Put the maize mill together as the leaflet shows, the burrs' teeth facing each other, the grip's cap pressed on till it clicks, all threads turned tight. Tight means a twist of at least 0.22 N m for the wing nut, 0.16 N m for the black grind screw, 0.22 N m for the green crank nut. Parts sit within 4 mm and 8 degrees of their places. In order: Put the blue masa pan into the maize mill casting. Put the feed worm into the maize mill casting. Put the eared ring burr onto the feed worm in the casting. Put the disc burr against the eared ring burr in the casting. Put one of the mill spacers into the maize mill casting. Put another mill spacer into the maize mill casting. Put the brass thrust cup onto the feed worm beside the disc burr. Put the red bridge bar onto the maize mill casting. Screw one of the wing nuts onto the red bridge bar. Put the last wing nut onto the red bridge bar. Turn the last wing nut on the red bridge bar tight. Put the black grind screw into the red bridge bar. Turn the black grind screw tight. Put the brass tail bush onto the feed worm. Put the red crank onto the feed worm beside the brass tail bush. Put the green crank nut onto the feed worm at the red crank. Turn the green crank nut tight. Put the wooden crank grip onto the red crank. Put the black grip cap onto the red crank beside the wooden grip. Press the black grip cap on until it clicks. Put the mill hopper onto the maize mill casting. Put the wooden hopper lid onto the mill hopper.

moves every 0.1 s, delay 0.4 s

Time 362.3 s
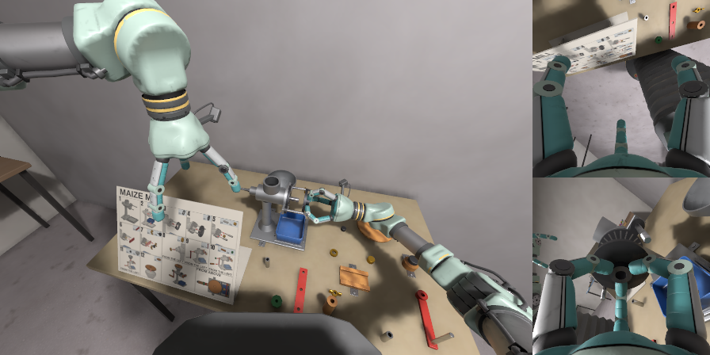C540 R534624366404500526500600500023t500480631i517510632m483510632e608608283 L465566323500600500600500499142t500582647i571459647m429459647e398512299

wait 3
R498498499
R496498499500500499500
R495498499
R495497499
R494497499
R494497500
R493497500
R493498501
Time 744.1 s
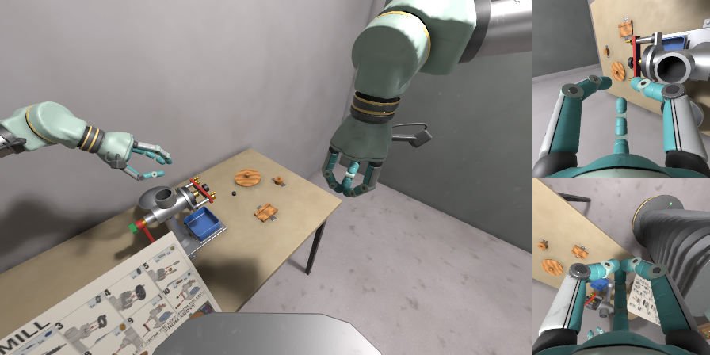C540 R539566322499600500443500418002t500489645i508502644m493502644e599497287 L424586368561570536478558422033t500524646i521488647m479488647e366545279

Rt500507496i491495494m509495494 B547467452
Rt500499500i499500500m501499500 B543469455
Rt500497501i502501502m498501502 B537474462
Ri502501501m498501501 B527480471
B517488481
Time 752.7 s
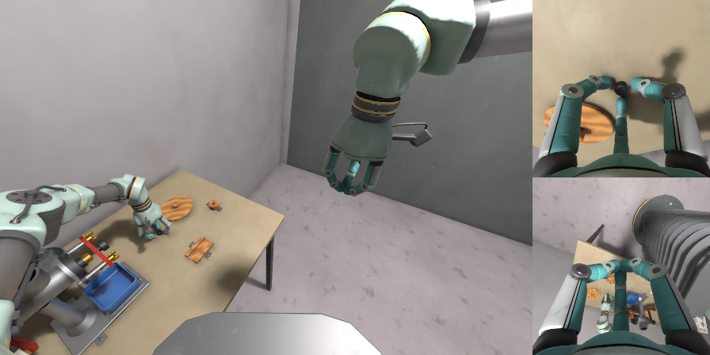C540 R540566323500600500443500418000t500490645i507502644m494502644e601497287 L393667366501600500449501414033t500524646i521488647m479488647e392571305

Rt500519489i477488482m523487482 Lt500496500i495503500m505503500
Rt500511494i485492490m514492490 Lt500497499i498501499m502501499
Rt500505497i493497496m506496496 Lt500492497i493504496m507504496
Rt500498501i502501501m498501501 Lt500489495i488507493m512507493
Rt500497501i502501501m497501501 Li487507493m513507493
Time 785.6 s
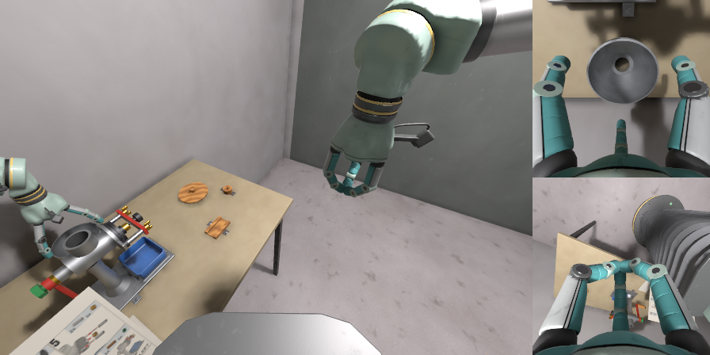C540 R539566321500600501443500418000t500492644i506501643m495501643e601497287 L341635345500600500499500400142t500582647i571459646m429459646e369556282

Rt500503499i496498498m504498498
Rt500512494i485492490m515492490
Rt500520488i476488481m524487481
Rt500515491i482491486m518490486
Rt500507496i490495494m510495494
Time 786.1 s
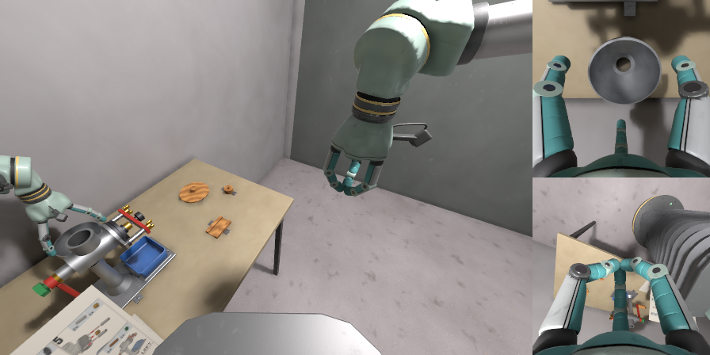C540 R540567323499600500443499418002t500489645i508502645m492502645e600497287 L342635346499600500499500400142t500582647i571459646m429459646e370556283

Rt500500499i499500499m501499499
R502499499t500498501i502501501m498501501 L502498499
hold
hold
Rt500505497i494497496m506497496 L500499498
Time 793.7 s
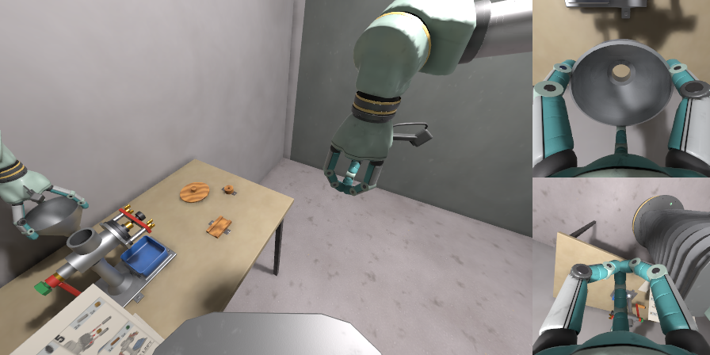C540 R540566323500600500443500418000t500491644i506501643m494501643e601497287 L342613346500600500499500400129t500573648i562463648m437463648e369545281

Rt500517490i480489485m520489485 L555468466500519500500
Rt500520488i476487481m524487481 L556471466500520500500
Rt500513493i484492489m516491488 L557472467499520500500
Rt500506497i492496495m508495495 L557473467499520500500
Rt500499500i500500501m500500501 L555477468499519500500
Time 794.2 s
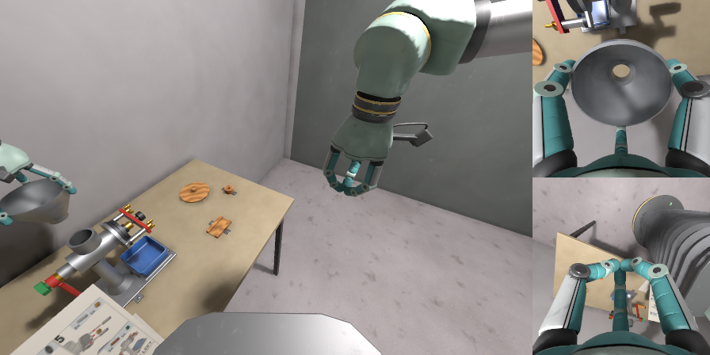C540 R540566323500600500443500418001t500490645i507502644m493502644e601497287 L354591339500600500485501401129t500573648i562464648m437464648e364536269

Rt500498501i503501501m498501501 L544491474500515499500
Ri502501501 L530506482500510499500
L515511490
Rt500508496i490495494m510495494
Rt500517490i480489485m520489485 L502501498
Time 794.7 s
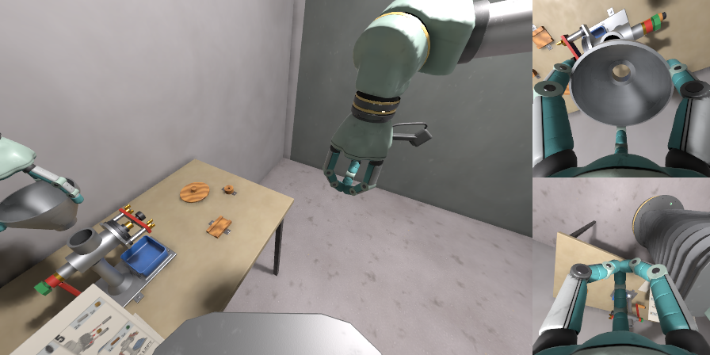C540 R540566323500600500443500418000t500491644i506502643m494501644e601497288 L377580326499600500457500410129t500573648i562464648m437464648e360535258

Rt500520488i476487481m524487481
Rt500513492i484491488m517491488
Rt500506497i492496495m509496495
Rt500499500i500501500m501500500
Rt500497501i502501501m498501501
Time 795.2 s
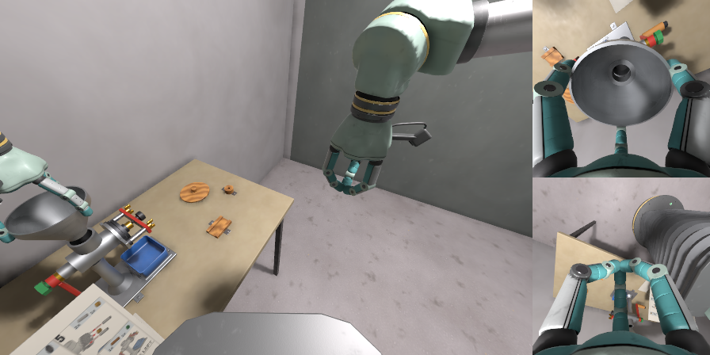C540 R540566323500600500443500418000t500491644i506501643m494501643e601497288 L384583321500600500449500414129t500573648i562464648m437464648e360537256

Ri502501501
hold
Rt500509495i489494493m511494493
Rt500518490i479489484m521489484
Rt500520488i476487481m524487481
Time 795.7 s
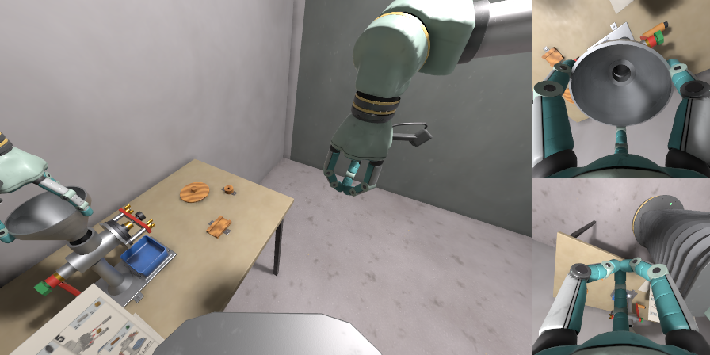C540 R540566323500600500443500418001t500489645i507502644m493502644e601497288 L384582321500600500449500414129t500573648i562464648m437464648e359537256

Rt500512493i485492489m516492489
Rt500505497i493496495m508496495
Rt500498501i501501501m499500501 Lt499475502i468521501m534523501
Rt500497501i502501501m498501501
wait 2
Rt500504498i495498498m505497497
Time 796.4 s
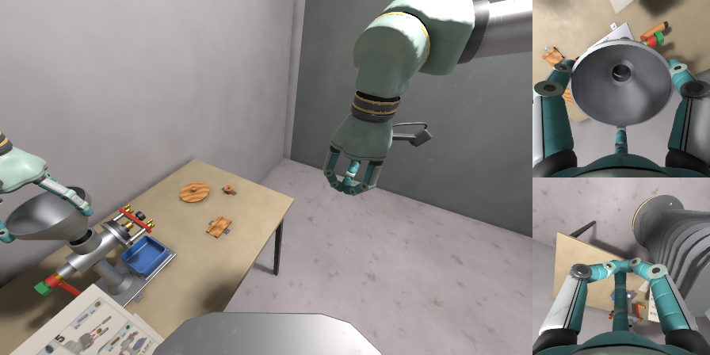C540 R540566323500600500443500418000t500491644i506501643m495502644e601497288 L384582321500600500449500414129t500573648i562464648m437464648e359537256

Rt500513493i484492490m516492489
Rt500521488i476487481m524487480
Rt500515491i482490486m518490486 L502499499
Rt500508496i490495493m510494493 L502500499
Rt500501500i498499499m502499499 L502501499
Rt500497501i502501501m498501501 L502501499499500500500
Ri502501501 L501502499
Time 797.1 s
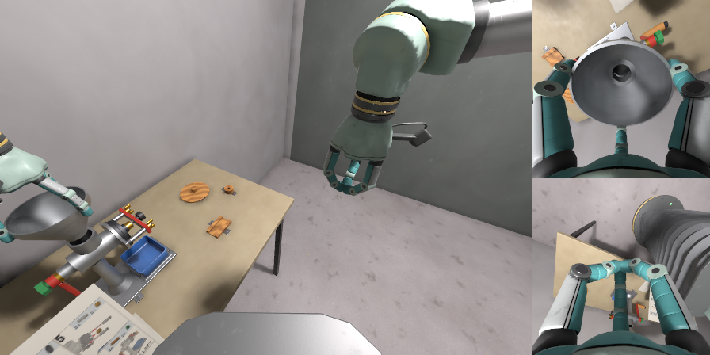C540 R540566323500600500443500418000t500492644i506501643m495501643e601497288 L384582321500600500449500414129t500573648i562464648m437464648e359537256

Rt500499500 L501503499t499475503i469521502
Rt500507496i493496495m508496495 L501504498
Rt500515492i482490487m518490487 L501504498
Rt500520488i476487481m524487481 L501504498
Rt500514492i482490487m517490487 L501504499
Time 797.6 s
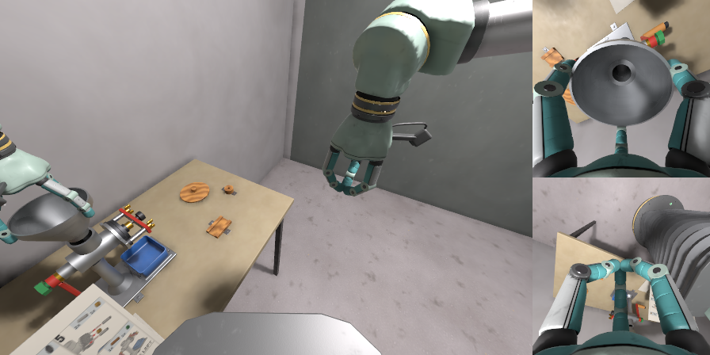C540 R540566323500600500443500418002t500489645i508502644m493503644e601497288 L384584322500600500449500414129t500573648i562464648m437464648e360537257

Rt500507496i490495494m510494494 L502504499t499475503
Rt500500499i499499499m501499499 L502503499t499475503
Rt500497501i503501501m497501501 Lt499475503
Ri502501501 L501499498t499475503
Rm499500501 Lt499475503
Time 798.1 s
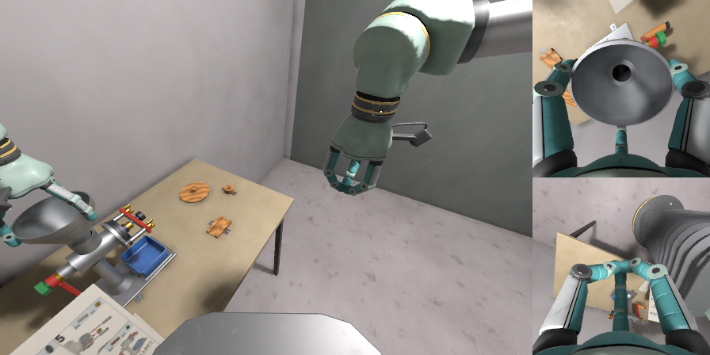C540 R540566323500600500443500418000t500492644i506501643m495502643e601497288 L384587321500600499449500414129t500573648i562464648m437464648e359539256

Rt500507497i492496496m508496496 Lt499475503
Rt500515492i482490487m519490487 Lt499475503
Rt500520488i476487481m524487480 Lt499475503
Rt500514492i483491487m517490487 Lt499475503i470521502
Rt500507496i491495494m509495494 L501499499t499475503
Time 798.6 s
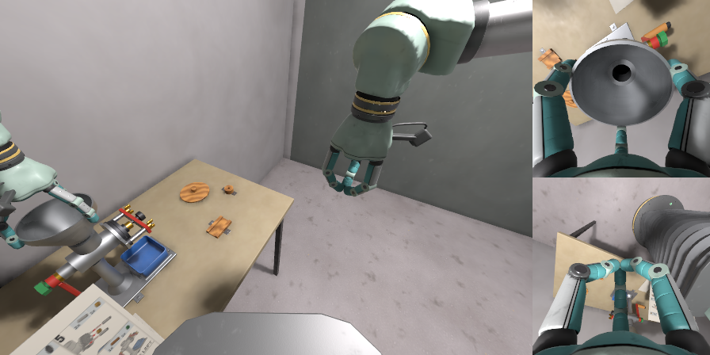C540 R540566323500600500443500418003t500489645i508502644m492503644e601497288 L384588321501600499450500414129t500573648i562464648m437464648e359539256

Rt500499500i499500500m501500500 L501502499t498475503
Rt500497501i502501501m498501501 L501505499t498475503
Ri502501501 L502506498t498475503
L502505498t498475503
Rt500508496i491495494m509495494 Lt498475503
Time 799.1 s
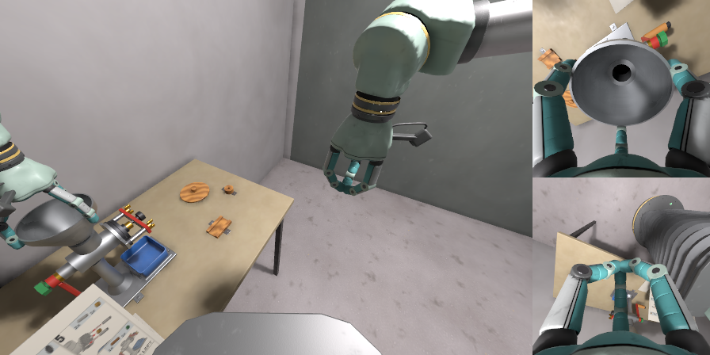C540 R540566323500600500443500418000t500491644i506501643m494502643e601497288 L384589321500600499449500414129t500573648i562464648m437464648e359539256

Rt500516491i481490486m519489486 Lt498475503
Rt500520488i476487481m524487481 Lt498474503i470520502
Rt500514492i483491488m517491487 Lt498474503
Rt500507496i491495494m509495494 Lt498474503
Rt500500499i499500500m501499500 Lt498474503
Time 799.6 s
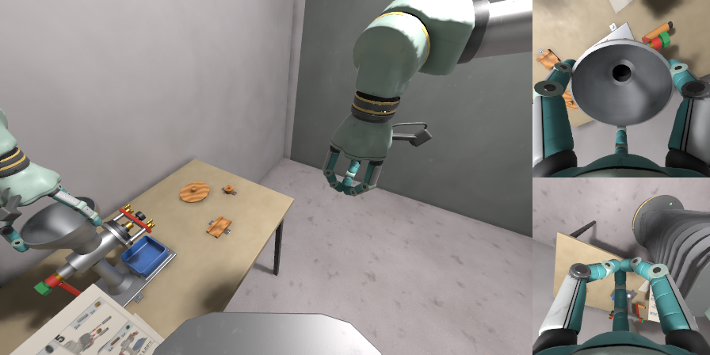C540 R540566323500600500443500418000t500491644i507501643m494502643e601497288 L384591321500600500449500414129t500573648i562464648m437464648e359541256

Rt500497501i502501502m498501502 Lt498474503
Ri502501501m498501501 L501499499t499486503i483511503m519513503
Lt500499500i498501500m502501500
Rt500508496i491496494m509495494 Lt500501500i501499500m499499500
Rt500516491i481490486m519489486 Lt500502500i502499500m498499500
Rt500520488i476487481m524487480 L501499499t500503500i503499501m497499501
Rt500514492i483491488m517491487 Lt500506500i503498500m496498500
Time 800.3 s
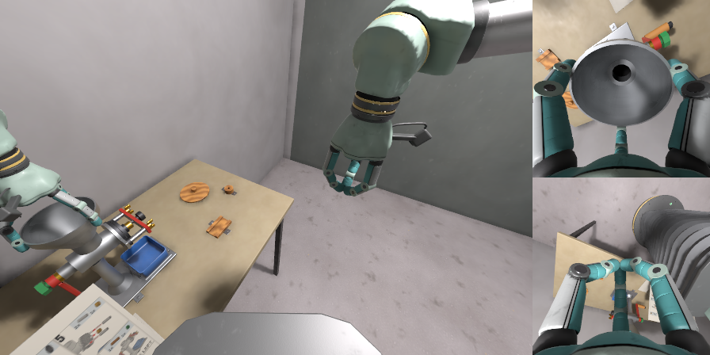C540 R540566323500600500443500418002t500489645i508502644m493503645e601497288 L384591321500600500449500414130t500574648i562464648m437464648e359541256

Rt500507497i491495495m509495494 Lt500506500i504498500m496497500
Rt500499500i499500500m501499500 Lt500504499i503498499m497498499
Rt500497501i502501501m498501501 Lt500501499i503498499
Ri502501501 Lm499499499
hold
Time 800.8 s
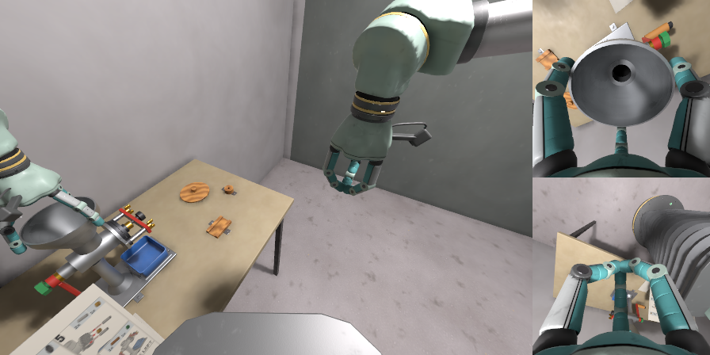C540 R540566323500600500443500418000t500492644i506501643m495502643e601497288 L384592322500600499450500414141t500580647i567462648m432461648e359541256

Rt500508496i491496494m509495494
Rt500516491i481490486m519489486
Rt500520488i476487481m524487481 L501499499
Rt500514492i483491488m517491487 L502494498500501501500
Rt500507496i491495494m509495494 L503482498500502500500
Rt500500499i499500500m501499500 L509471497500506500500
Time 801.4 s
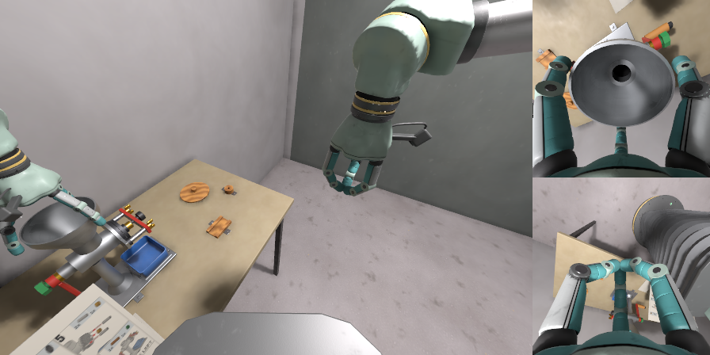C540 R540566323500600500443500418000t500491644i507502643m494502643e601497288 L384592322500600499449500414142t500582646i570459647m429459646e359541256

Rt500497501i502502502m498501502 L517464495501512500500
Ri502501501m498501501 L526464493500518500500
L530464492500521500500
Rt500508496i491495494m509495494 L531465492500522500500e509475510
Rt500516491i481490486m519489486 L530465491500523500500
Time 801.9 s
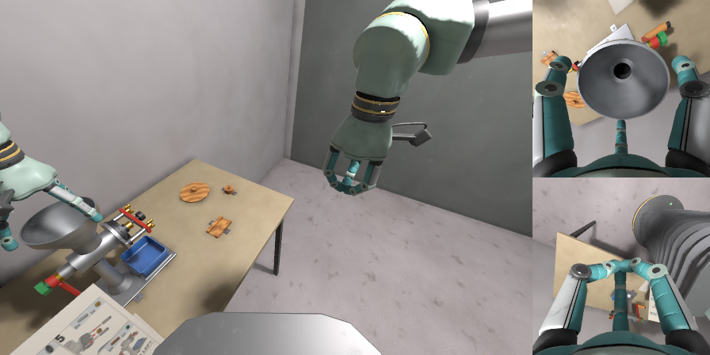C540 R540566323500600500443500418000t500490644i507502644m494502644e601497288 L386586321500600499446500416142t500582646i570459647m429459646e359539257

Rt500520488i476487481m524487480 L530465491500522500500
Rt500514492i483491488m517491487 L530465491500522500500
Rt500507497i491496495m509495494 L531465492500522500500
Rt500500499i499500500m501499500 L531465492500522500500
Rt500497501i502501501m498501501 L531465492500522500500
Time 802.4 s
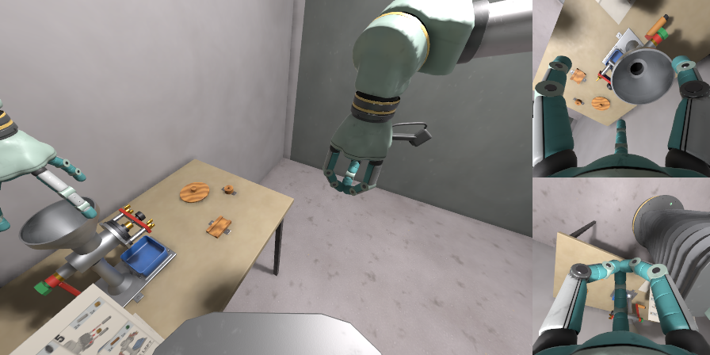C540 R540566323500600500443500418000t500491644i506501643m495501643e601497288 L397571318500600500423500436142t500582646i570459647m429459646e362530259

Ri502501501 L531465491500522500500
L528468492500520500500
Rt500508496i491496494m509495494 L523473493500517500500
Rt500516491i481490486m519489486 L516482495500512500500
Rt500520488i476487481m524487481 L509490497
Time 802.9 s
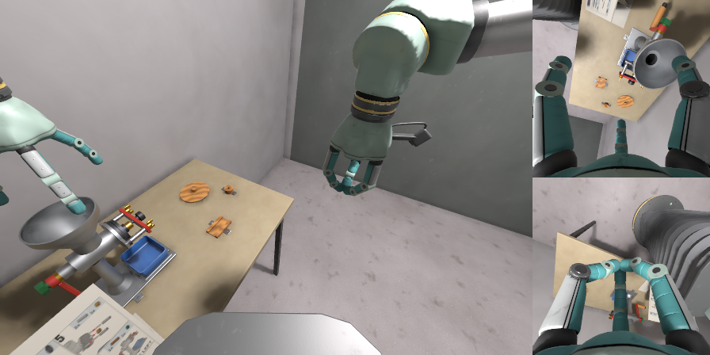C540 R540566323500600500443500418001t500489645i508502644m493502644e601497288 L410557315500600500407500464142t500582646i570459647m429459646e367520263

Rt500514492i483491488m517491487
Rt500507496i491496494m509495494
Rt500500499i499500500m501499500
Rt500497501i502502502m498501502
Ri502501501m498501501
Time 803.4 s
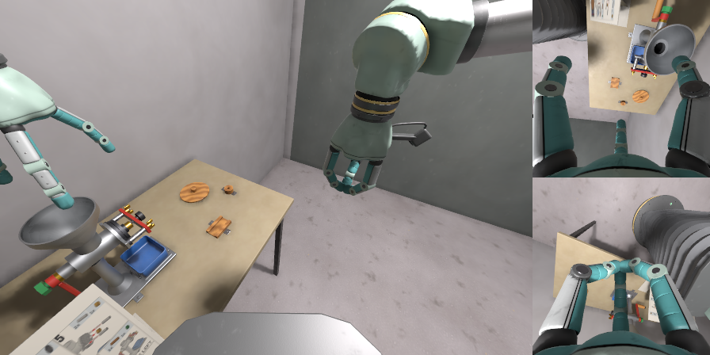C540 R540566323500600500443500418000t500492644i506501643m495501643e600497288 L417549313500600500401500484142t500582646i570459647m429459646e371512265

hold
Rt500508496i491495494m509495494
Rt500516491i481490486m519489485
Rt500520488i476487481m524487480
Rt500514492i483491488m517491487
Rt500507496i491495494m509495494
Rt500499500i499500500m501499500
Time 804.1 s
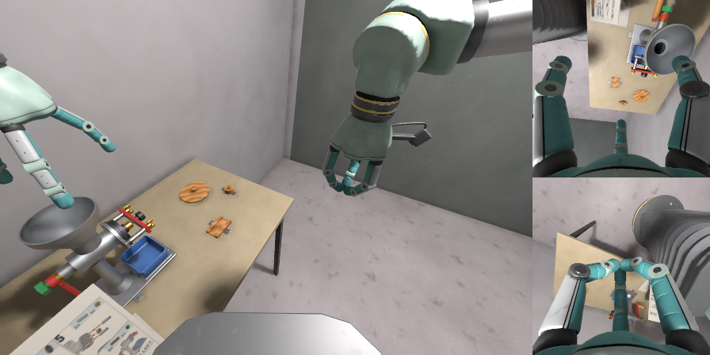C540 R540566323500600500443500418001t500490644i507502644m493502644e600497288 L417549313500600500401500484142t500582646i570459647m429459646e371512265

Rt500497501i502501501m498501501
Ri502501501
hold
Rt500505498i494497497m506497497
Rt500514493i484492489m517491489
Rt500520488i476487481m524487481
Rt500513493i484492489m516491489 B500500501
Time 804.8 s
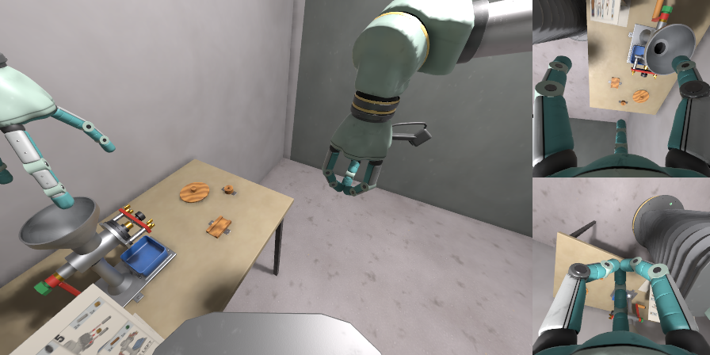C540 R540566323500600500443500418002t500489645i508502644m493502644e600497288 L417549313500600500401500483142t500582646i570459647m429459646e371512265

Rt500506497i492496495m508496495 B501499505
Rt500499501i501501501m499500501 B502496512
Rt500498501i502501501m498501501 L501499499 B503494520
B505491528
B506489536
Rt500509495i489494493m511493492 B508487544
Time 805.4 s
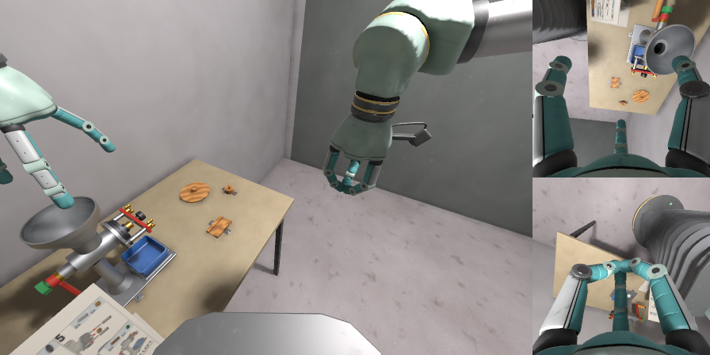C540 R540566323500600500443500418000t500491644i506501643m495502644e600497288 L417549313500600500401500483142t500582646i570459647m429459646e371512266

Rt500517489i479489484m521488483 B509485551
Rt500520487i476487481m524487480 B510483558
Rt500512493i484492489m516491489 B511481564
Rt500505497i492496495m507496495 B512480569
Rt500499501i501501501m499500501 B513478574
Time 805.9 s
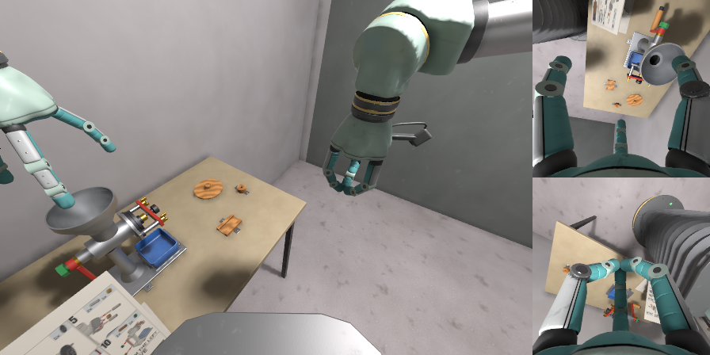C540 R540566323500600500443500418000t500490645i507502644m494502644e601497288 L417549314500600500401500484142t500582646i570459647m429459646e371512266

Rt500498501i502502501m498501501 B514477578
Ri502501501 B515476582
B515476584
Rt500509495i489494493m511494493 B516475586
Rt500518489i479489484m521488484 B516475587
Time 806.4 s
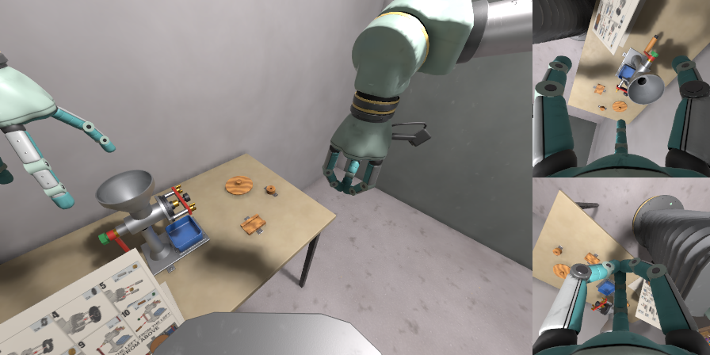C540 R540566323500600500443500418000t500490644i506501643m494502644e601497288 L417549314500600500401500483142t500582646i570459647m429459646e371512266

Rt500520488i476488481m523487481 B516475588
Rt500512493i484492489m516492489 B516475587
Rt500505497i493496496m508496495 B515475585
Rt500498501i501501501m500501501 B515476583
Rt500497500i502501501m498501501 B514477580
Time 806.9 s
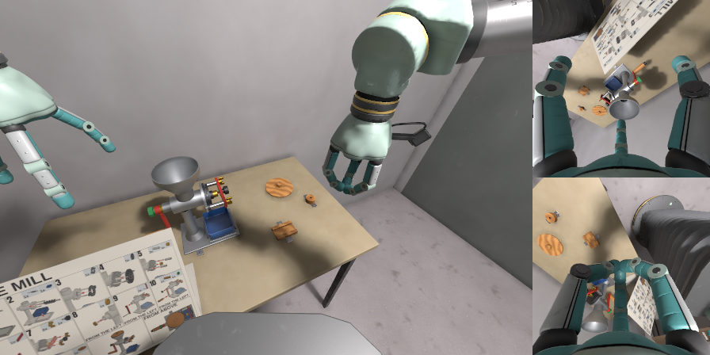C540 R540566323500600500443500418000t500491644i506501643m495501643e600497288 L417549314500600500401500483142t500582646i570459647m429459646e371512266

Rt500498500 B514477577
B513479572
Rt500510496i489494493m511494493 B512480567
Rt500518490i479489484m521489484 B511482561
Rt500520488i476488481m524487480 B510484556
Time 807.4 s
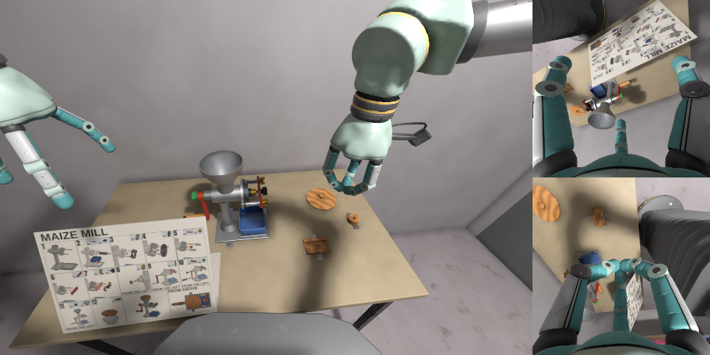C540 R540566323500600500443500418001t500489645i508502644m493502644e600497288 L417549314500600500401500483142t500582646i570459647m429459646e371512266

Rt500512493i484492489m516491488 B508486549
Rt500505497i492496495m508496495 B507488541
Rt500498501i501501501m499500501 B505490533
Rt500497501i502501501m498501501 B504492525
B503495517
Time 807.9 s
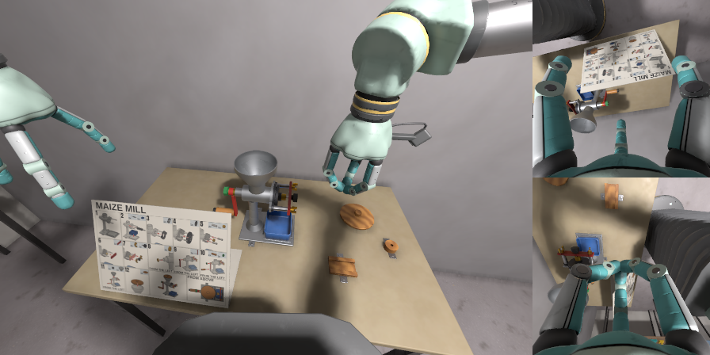C540 R540566323500600500443500418000t500492644i506501643m495502643e600497288 L417549313500600500401500483142t500582646i570459647m429459646e371512265

B502497509
Rt500509495i489494493m511494492
Rt500518490i479489484m521488484
Rt500520488i477487481m523487481
Rt500512493i485492489m515491489
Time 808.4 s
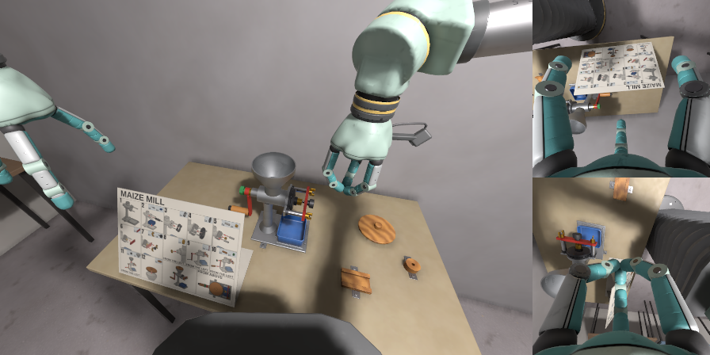C540 R540566323500600500443500418002t500489645i508502644m493503645e600497288 L417549313500600500401500483142t500582646i570459647m429459646e371512265

Rt500505498i492496496m507496496
Rt500498501i501501501m499500501
Rt500497501i502501501m498501501
hold
hold
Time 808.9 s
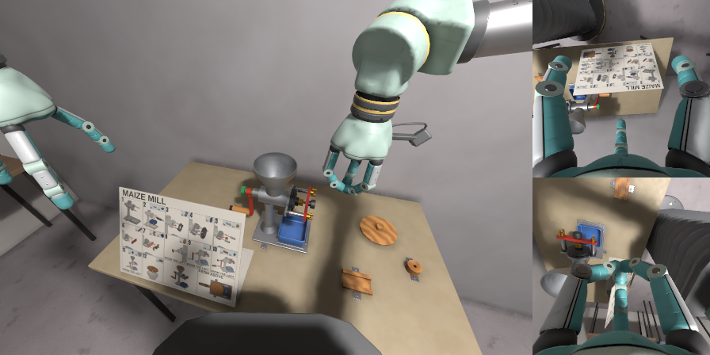C540 R540566323500600500443500418000t500492644i506501643m495502643e601497288 L417549313500600500401500483142t500582646i570459647m429459646e371512265

Rt500509495i489494493m511494493
Rt500518490i479489484m521488484
Rt500520488i476488481m523487481
Rt500512493i484492489m515491489
Rt500505497i492496495m507495495
R504502500t500502499i496498498m504497498
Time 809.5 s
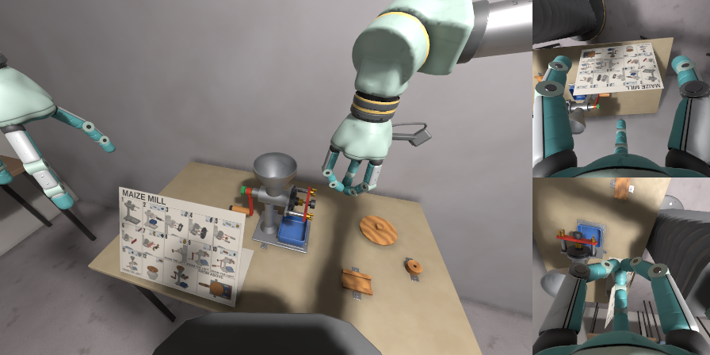C540 R540566323500600500443500418000t500490644i507502644m494502644e600497288 L417549313500600500401500483142t500582646i570459647m429459646e371512265

R511511504500501500500t500494500i504503500m495502500
R521522510500502500500t500483502i516510503m483509503
R532534517500503500500t500480502i522513503m477513503
R539543521500503500500t500483502
R544547524500503500500i510506501m490507501
R544548524501503500500
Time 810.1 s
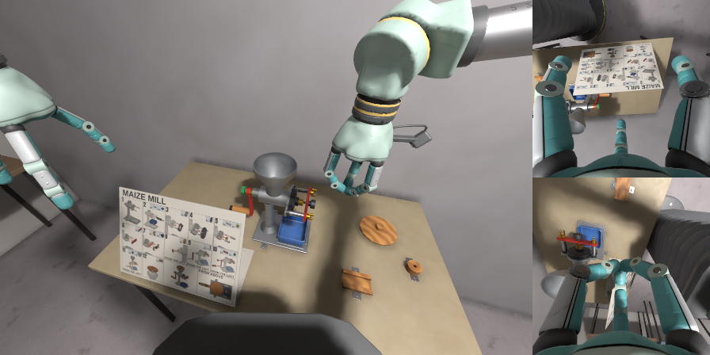C540 R541568324500600500442500418003t500488644i508502643m493503643e601498288 L417549313500600500401500483142t500582646i570459647m429459646e371512266

R544547524501503500500i500501500m500501500e522537506
R544547524501504500500t500501500e521540506
R544547525m501500500e519541506
R544547526500504499500i499500500e517543506
R544546526500503499500
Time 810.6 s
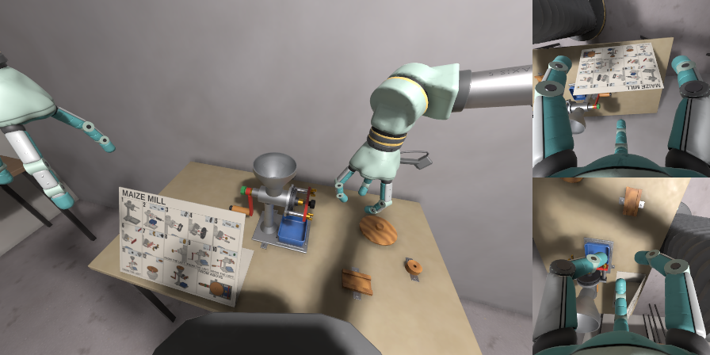C540 R557587333500600500439500421047t500468646i528514646m472515647e610509290 L417549313500600500401500483142t500582646i570459647m429459646e371512265

R544546526500504499500
R544546526501503500500i499500500m501500500
R544546526501503500500
R544546525501503500500
R543546525501503499500
